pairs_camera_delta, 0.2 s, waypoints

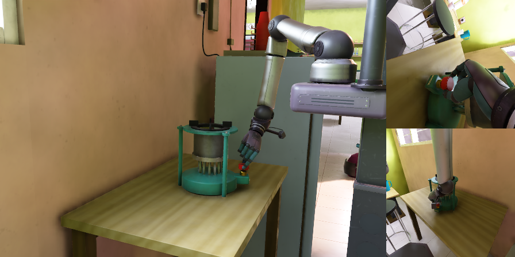R 199 143 1344, -47 87 16, -8 14 -99, 21, tips 15 21 124, 15 70 125, 6 45 63, -10 42 56, -22 42 51. Base. Camera 470, 2 -98 -18

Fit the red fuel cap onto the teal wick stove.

position x=-2 y=+6 z=+1 rotation rx=+0.6 ry=+0.0 rz=+0.2 grip=-15 thumb thumb_x=+1 thumb_y=+13 thumb_z=-3 index index_x=+2 index_y=-13 index_z=-3 middle middle_x=+0 middle_y=+0 middle_z=+0 ring ring_x=+0 ring_y=+0 ring_z=+1 little little_x=+1 little_y=+0 little_z=+0
